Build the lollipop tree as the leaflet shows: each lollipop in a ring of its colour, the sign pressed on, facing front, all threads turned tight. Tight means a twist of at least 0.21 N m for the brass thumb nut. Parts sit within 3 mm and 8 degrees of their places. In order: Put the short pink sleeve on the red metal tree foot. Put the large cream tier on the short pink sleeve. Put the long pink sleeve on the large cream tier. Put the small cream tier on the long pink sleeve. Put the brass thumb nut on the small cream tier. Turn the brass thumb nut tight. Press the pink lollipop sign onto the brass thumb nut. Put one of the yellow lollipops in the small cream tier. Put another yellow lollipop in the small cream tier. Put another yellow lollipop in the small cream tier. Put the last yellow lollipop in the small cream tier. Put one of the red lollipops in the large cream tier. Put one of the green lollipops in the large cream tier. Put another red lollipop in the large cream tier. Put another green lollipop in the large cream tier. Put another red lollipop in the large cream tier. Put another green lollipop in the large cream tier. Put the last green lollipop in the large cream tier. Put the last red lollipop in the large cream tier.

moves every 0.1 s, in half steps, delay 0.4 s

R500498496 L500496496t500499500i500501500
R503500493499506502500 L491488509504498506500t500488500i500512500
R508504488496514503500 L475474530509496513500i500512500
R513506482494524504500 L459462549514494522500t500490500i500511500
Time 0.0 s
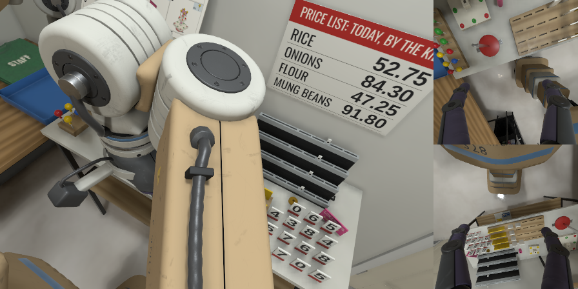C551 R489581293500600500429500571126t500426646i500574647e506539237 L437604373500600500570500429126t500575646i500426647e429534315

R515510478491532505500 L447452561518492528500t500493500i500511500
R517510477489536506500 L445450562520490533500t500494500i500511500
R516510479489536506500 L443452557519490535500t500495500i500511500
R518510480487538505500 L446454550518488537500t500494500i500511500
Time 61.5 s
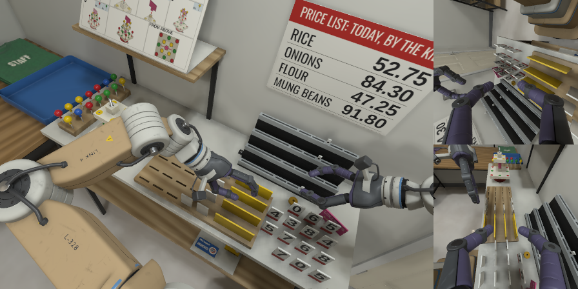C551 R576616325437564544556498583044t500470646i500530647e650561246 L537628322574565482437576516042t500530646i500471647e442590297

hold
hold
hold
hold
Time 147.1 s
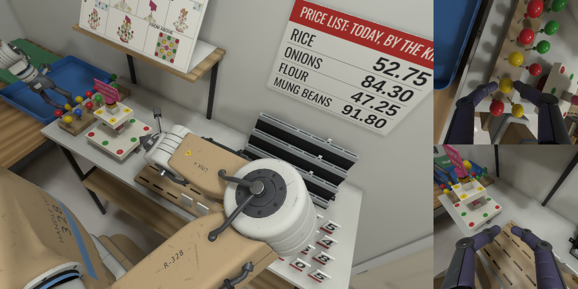C551 R478634369480564574597500526017t500483646i500517646e527561282 L380669428543590507590457495026t500521646i500479647e310598387

Lt500491496i500513495
L500484496i500512496
L500472496
L499466497502500501500
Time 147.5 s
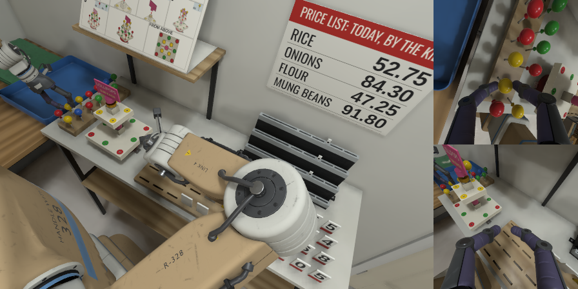C551 R478634369480564574597500526017t500483646i500517646e527561282 L380669428543590508590457495022t500519646i500481647e310598387

L503462499502502501500
L517448501503508499500
L533434504504514497500
L549428503506520496500
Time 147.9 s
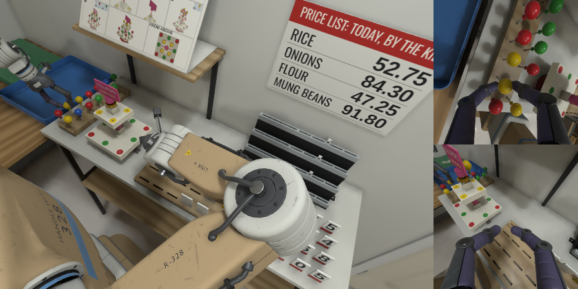C551 R478634369480564574597500526017t500483646i500517646e527561282 L380666428543590508590457494020t500518645i500481646e310598387

L562428494506522496500
L570432473504524497500
L570436453500524500500
L568436439499526502500
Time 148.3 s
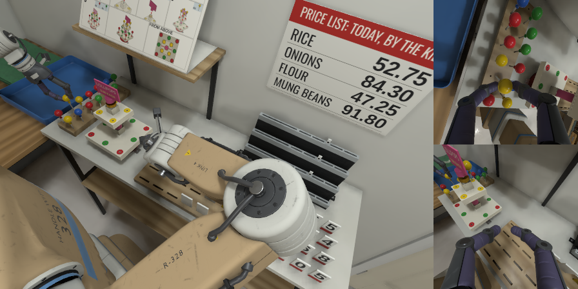C551 R478634369480564574597500526017t500483646i500517646e527561282 L383657429544589507589457489020t500518645i500481646e312595389

L563436435497524501500
L562436434496524503500
L562436434496526503500
L563444436498524504500
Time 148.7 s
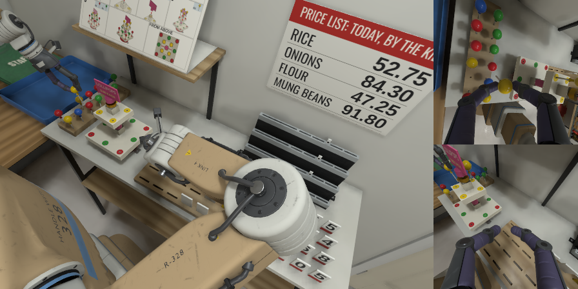C551 R478634369480564574597500526017t500483646i500517646e527561282 L397643424546589502586456473020t500518645i500481646e319586394

L563454441497522501500e557450511
L555472453497518501500
L541490468497512501500
L528500482498508499500
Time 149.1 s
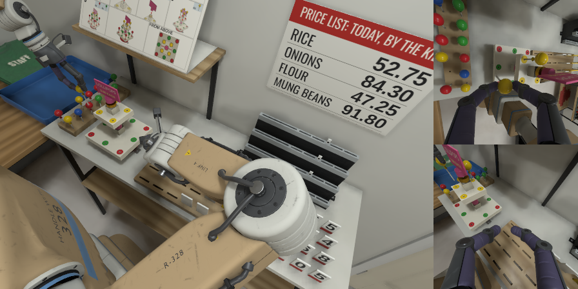C551 R478634369480564574597500526017t500483646i500517646e527561282 L409631411544590493581458459020t500518645i500481646e329576398

L518504491498506499500
hold
hold
hold
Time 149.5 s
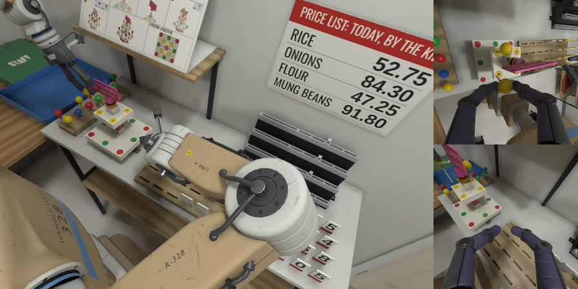C551 R478634369480564574597500526017t500483646i500517646e527561283 L420625402541590487576458450020t500518645i500481646e338568400

hold
hold
hold
L502500496501500503500
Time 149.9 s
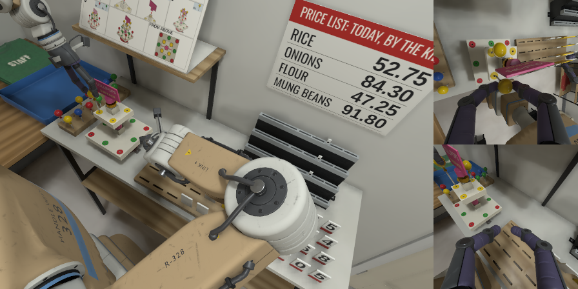C551 R478634369480564574597500526017t500483646i500517646e527561283 L423626401541590485574458448020t500518645i500481646e340568401

L504502495504500511500
L505504494505500513500
L504504495
L502504496
L499502497
L499502497
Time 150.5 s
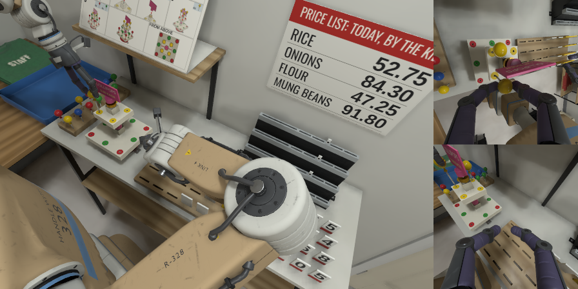C551 R478634369480564574597500526017t500483646i500517646e527561283 L423626401538591486576460448020t500518645i500481646e342567401

L499502497
L500502496
L500504496
L500506496
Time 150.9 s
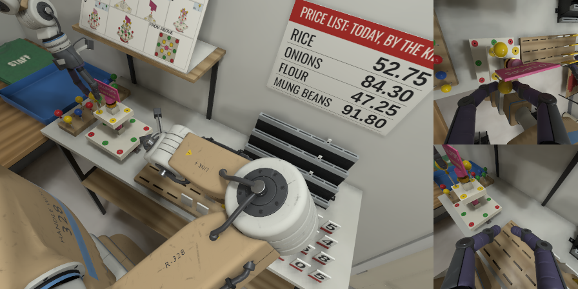C551 R478634369480564574597500526017t500483646i500517646e527561283 L423628400535593487577464448020t500518645i500481646e345566401

L499508497
L501508498
L502510496
L502506496
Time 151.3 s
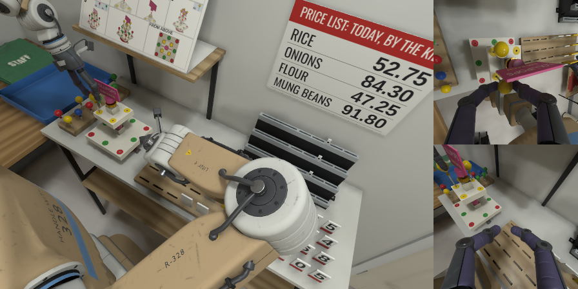C551 R478634369480564574597500526017t500483646i500517646e527561283 L423629400535593487577464447020t500518645i500481646e345567401

hold
L499498497
hold
hold
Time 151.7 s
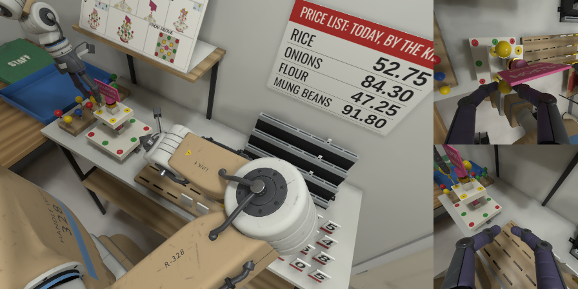C551 R478634369480564574597500526017t500483646i500517646e527561283 L423631401535593487577464447020t500518645i500481646e345568402

L500494496t500496499i500507498
Lt500501500i500501500
L499494497t500502500i500498500
L497492496t500504500i500496500
L491478496502502501500t500506500i500494500
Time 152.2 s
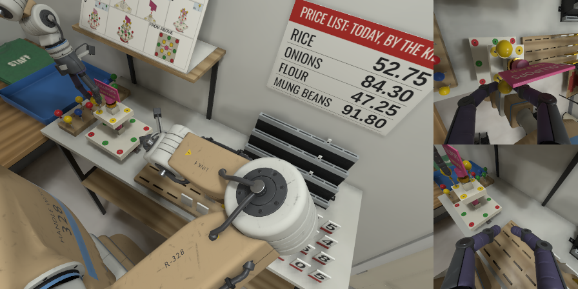C551 R478634369480564574597500526017t500483646i500517646e527561283 L423632401535593487577464447020t500518645i500481646e344568402

L481468493504506502500
L466474488506512505500e483478483
L452492484511518510500e478478481
L444522492515522511500e479492488
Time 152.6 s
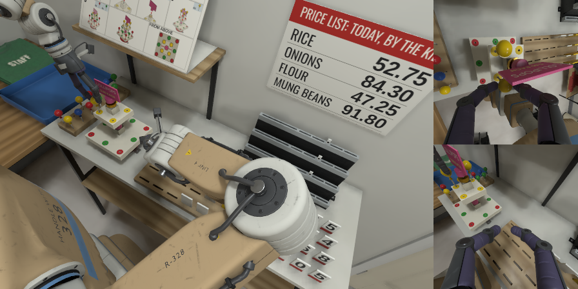C551 R478634369480564574597500526017t500483646i500517646e527561283 L423631401535593487577464447026t500522646i500479646e344568402

L443548504518524513500
L441570517519526516500
L440582525520528518500
L438586529521528516500
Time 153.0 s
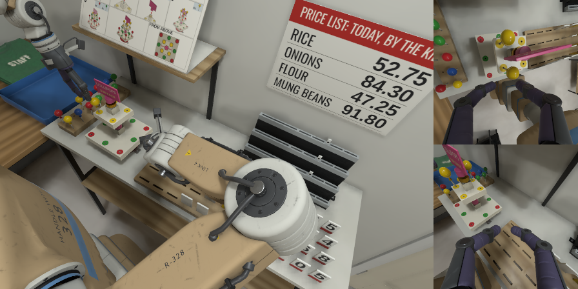C551 R478634369480564574597500526017t500483646i500517646e527561283 L415628399530595489573470438034t500526646i500475647e340565399

L439584527521528516500
L440582525521526516500
L443576522521524516500
L454556514518520513500e492522503
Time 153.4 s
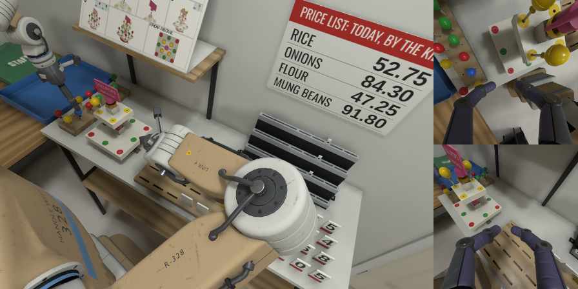C551 R478634369480564574597500526017t500483646i500517646e527561283 L402643404519598498561487422035t500526646i500475647e337569399

L464538505513514510500e497512501
L479520501508508506500
L489510499505504504500
L495504497503502504500
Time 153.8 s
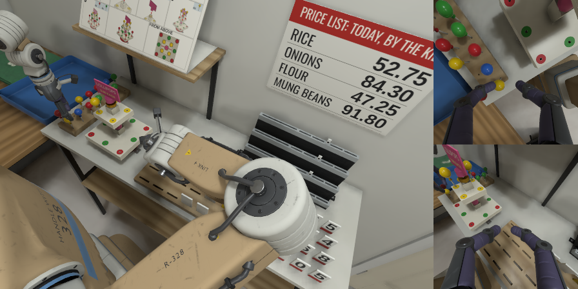C551 R478634369480564574597500526017t500483646i500517646e527561283 L390661410508599509547504412035t500526646i500475647e334577401

hold
hold
hold
L501508498t500496500i500505500
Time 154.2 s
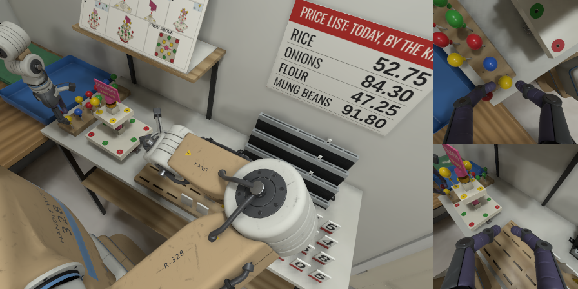C551 R478634369480564574597500526017t500483646i500517646e527561282 L386665411505599514541511409035t500526646i500475647e333579401

L500518500
L500514500t500496500i500505500
Lt500496500i500505500
Lt500496500i500505500
Lt500501500i500501500
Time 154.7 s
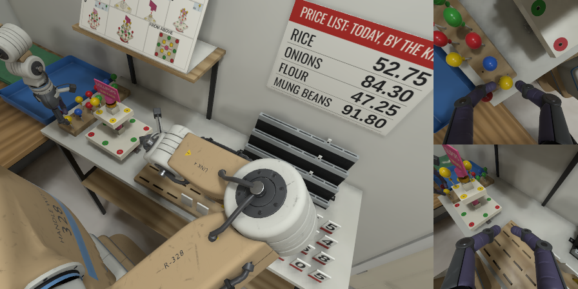C551 R478634369480564574597500526017t500483646i500517646e527561282 L386667411504599514541511409030t500524646i500477647e333579401

Lt500498499i500505498
Lt500494498i500510496
Lt500491497i500513495
L501486498i500511496
L501472498t500491497i500512496
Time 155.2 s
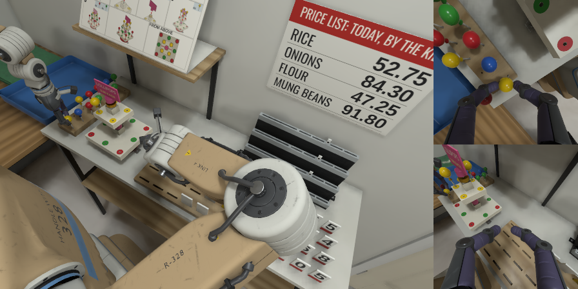C551 R478634369480564574597500526017t500483646i500517646e527561282 L386668411504599514541511410024t500521646i500480647e333580402

L502466496
L504468497501500498500
L526468506498500490500
L549464514494500484500
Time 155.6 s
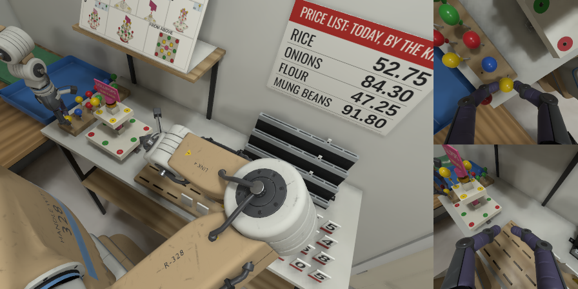C551 R478634369480564574597500526017t500483646i500517646e527561282 L386668411504599514541511410021t500520645i500482646e333580402

L567452522495498482500
L574436526497498483500
L570422526497496483500e531458499
L560412523498496486500e530456496
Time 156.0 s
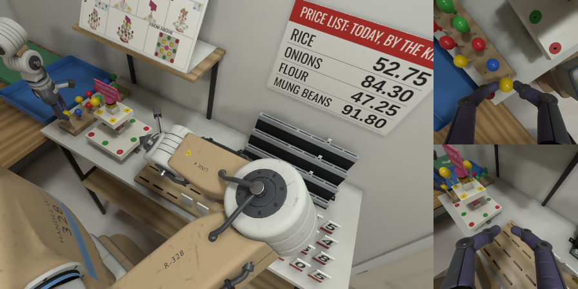C551 R478634369480564574597500526017t500483646i500517646e527561282 L388661412507599514541510409021t500519645i500482646e332578401

L553406524498496490500e536452495
L551406524497496492500e543444489
L556408522498494495500e555440486
L563414516501492498500e572442487
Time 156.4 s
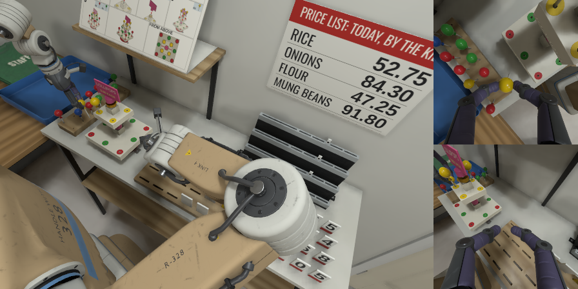C551 R478634369480564574597500526017t500483646i500517646e527561282 L402650417519598511544501410021t500519645i500482646e337573401

L578432503502490505500e597438481
L590448491505488509500e617440475
L597474472505486513500
L594494453503486517500
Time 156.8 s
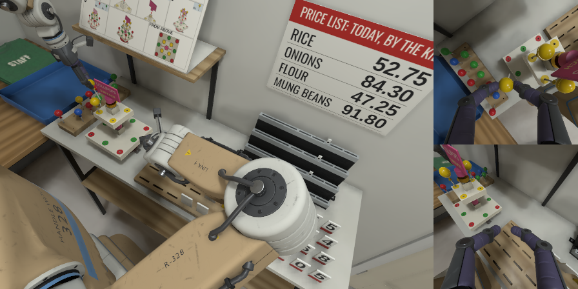C551 R478634369480564574597500526017t500483646i500517646e527561283 L413631423524597509546497412021t500519645i500482646e345561399

L582506437502488519500e626478457
L564510428503490517500e606482452
L538514436502492514500
L518514451500492509500
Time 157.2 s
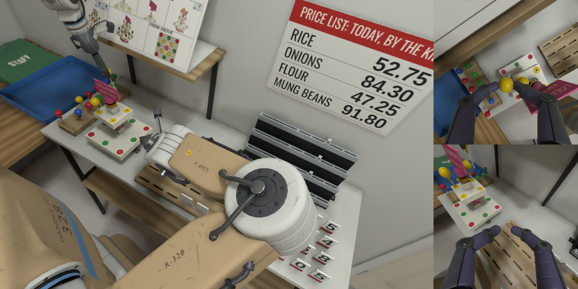C551 R478634369480564574597500526017t500483646i500517646e527561283 L431621422518598513554501416021t500519645i500482646e366550394

L505512471500496504500
L499510484e512500492
L497504492499500502500
hold
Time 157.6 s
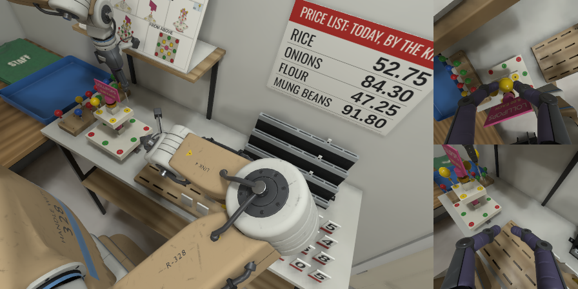C551 R479634369480564574597500526017t500483646i500517646e527561283 L444623409504599515559510420021t500519645i500482646e387547385

hold
hold
L496498498
hold
